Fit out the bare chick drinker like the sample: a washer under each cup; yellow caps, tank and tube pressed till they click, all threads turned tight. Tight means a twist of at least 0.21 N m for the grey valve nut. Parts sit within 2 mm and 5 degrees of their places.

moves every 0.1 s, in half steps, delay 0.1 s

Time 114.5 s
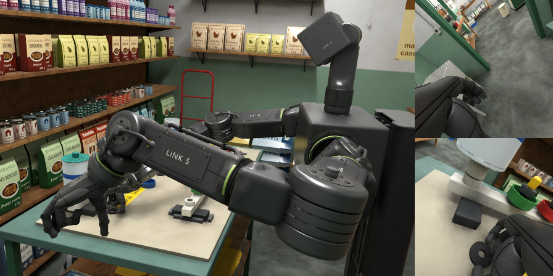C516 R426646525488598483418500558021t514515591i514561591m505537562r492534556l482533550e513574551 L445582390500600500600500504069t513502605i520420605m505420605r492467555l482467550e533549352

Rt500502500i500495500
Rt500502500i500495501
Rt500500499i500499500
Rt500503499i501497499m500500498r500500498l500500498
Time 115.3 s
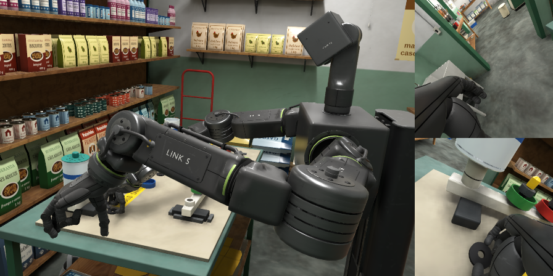C516 R426645525488598483419500559018t513517591i514559591m505537559r492534553l483533547e513574551 L445582390500600500600500504069t513502605i520420605m505420605r492467555l482467550e533549352

R520462514500494500500m500500497r500500498l500500498
R540450528500488500500
R571448549500482500500m500500497r500500498l500501498
R596452567500478500500e567450620
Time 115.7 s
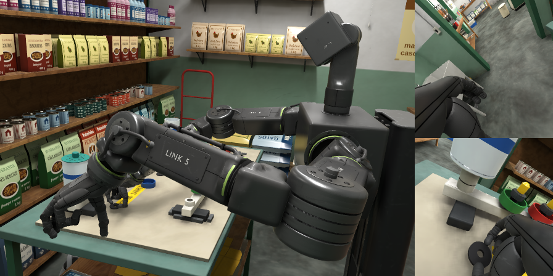C516 R430639528489598483417500555018t513517591i515559591m505537556r492534551l482533545e516569560 L445582390500600501600500504069t513502605i520420605m505420605r492467555l482467550e534549352

R613458578500476500500e586452628
R620462583500476500500t501504498m500501499r500501499l500501499
R622464584498476499500
R622464584499478497500
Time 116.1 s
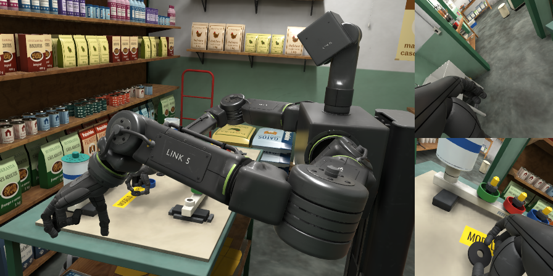C516 R448633541490598482410499544018t514518591i515559592m505538554r492535549l482534544e531562580 L445582390500600501600500504069t513502605i520420605m505420605r492467555l482467550e534549352

R622462584499480497500r499501499
R623462582499482497500
R623462582501484498500e639482569 Le497498501
R623464582501486498500
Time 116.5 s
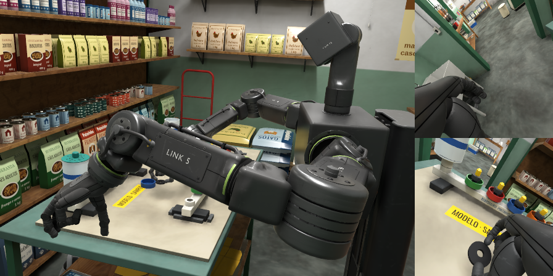C516 R467626554492598481406499535018t514518591i515559592m505538554r491535548l482535544e553559594 L445582390500600500600500504069t513502605i520420605m505420605r492467555l482467550e533548352

R621464581500488500500
R621464581498490499500
R621464581498490499500
R621464581
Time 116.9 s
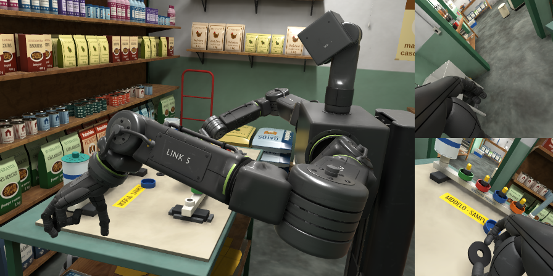C516 R487621567493598480404499529018t514518591i515559592m505538554r491535548l482535544e578560601 L445582390500600500600500504069t513502605i520420605m505420605r492467555l482467550e533548352

R615466579501494498500
R607472572e638538481
R587490557e605532478
R563506542e574526481
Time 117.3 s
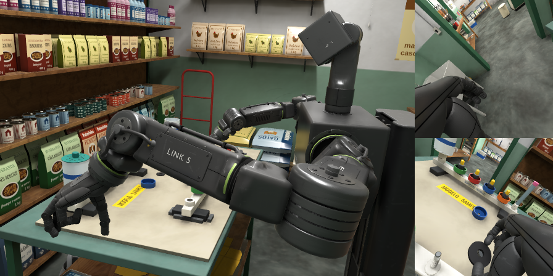C516 R504616578494598481404499527018t514518591i515559592m505538554r491535548l482535544e602565599 L446582390500600500600500504069t513502605i520420605m505420605r492467555l482467550e533549352

R536514524
hold
R507504505
hold
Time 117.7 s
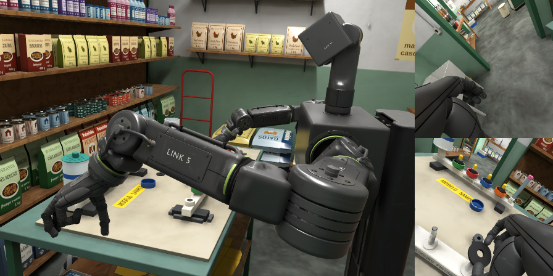C516 R508618581495598480404500526018t514518591i515559592m505538554r491535548l482535544e607567597 L445582390500600500600500504069t513502605i520420605m505420605r492467555l482467550e533549352

hold
R503498499
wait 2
R503500503
R504502506
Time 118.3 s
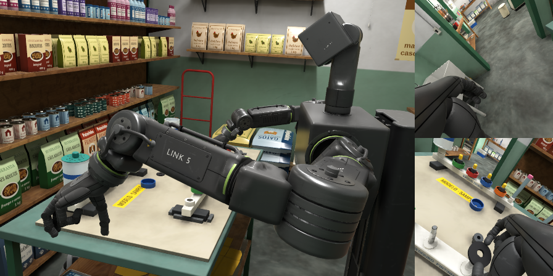C516 R508618582495598480404500526018t514518591i515559592m505538554r491535548l482535544e607567597 L445582390500600500600500504069t513502605i520420605m505420605r492467555l482467550e533549352

R504510506
R503520503500498500500
R504536501
R502550501
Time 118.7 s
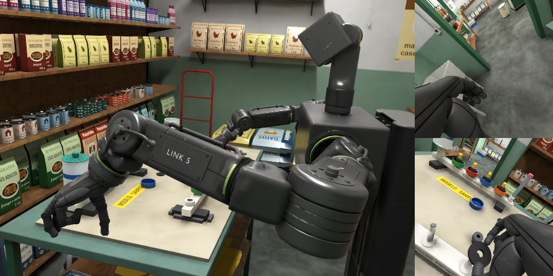C516 R508620582495598480403500526018t514518591i515559592m505538554r491535548l482535544e607567597 L445582390500600500600500504069t513502605i520420605m505420605r492467555l482467550e533549352

R503558499
R503558499
R503546499
R502532501
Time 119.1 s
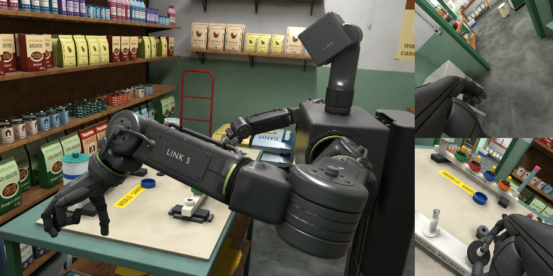C516 R508629582495598480403500526018t514518591i515559592m505538554r491535548l482535544e604566598 L445582390500600500600500504069t513502605i520420605m505420605r492467555l482467550e533549352

hold
hold
hold
hold
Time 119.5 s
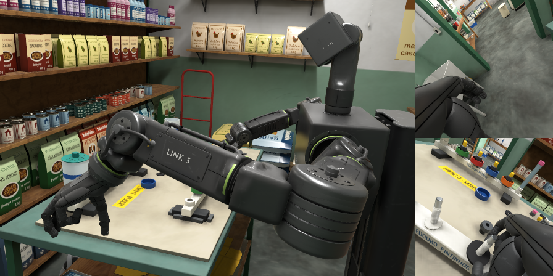C516 R508632582495598480403500526018t514518591i515559591m505538554r491535548l482535544e604566598 L445582390500600500600500504069t513502605i520420605m505420605r492467555l482467550e533549352

Rt501502499i500497499
R503500499500502500500t500500501i500499500
Rt500499500i500501500
Rt499498500i500502500
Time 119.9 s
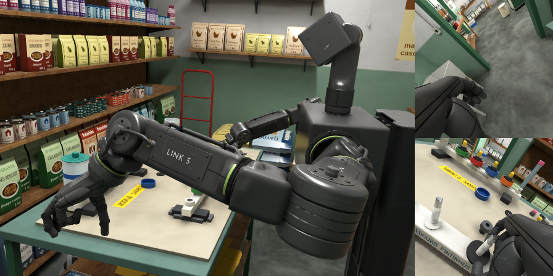C516 R508632582495598480404500526018t515518591i515559591m505538554r491535548l482535544e604566598 L445582390500600500600500504069t513502605i520420605m505420605r492467555l482467550e533549352

R503492499t499497500i500503500
R501482498t499496500i499505500m500500501r500500501l500500501
R500464500t499492501i499509500m500499504r500498502l500500502
R500446500t498494500m500499506r501498503l500499503
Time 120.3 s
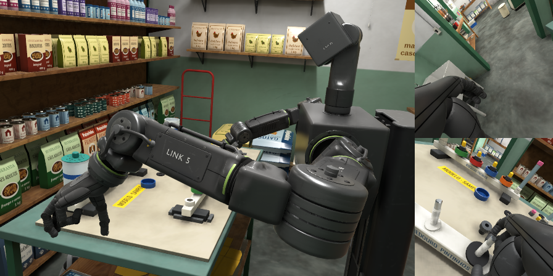C516 R508630582495598480404500526026t514512591i514565592m505537555r491535549l482535545e604566598 L445582390500600500600500504069t513502605i520420605m505420605r492467555l482467550e533549352

R494430504500502500500i499505500m500499506r501498503l500500503e512508496
R483420511500504500500t500499499m500500504r500500502l501499504
R451430526499506502500r500500502
R421450544500506500500m500500501r500501503
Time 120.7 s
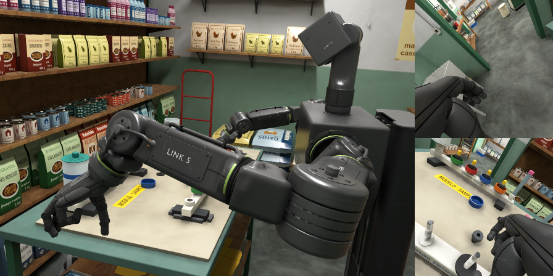C516 R506618584494598480404500528032t513509591i513570591m505537561r492533553l482533549e604566598 L446582390500600500600500504069t513502605i520420605m505420605r492467555l482467550e533548352

R394484558500508500500m500500501
R383514564500508500500
R380536565499508502500
R380548565501508503500
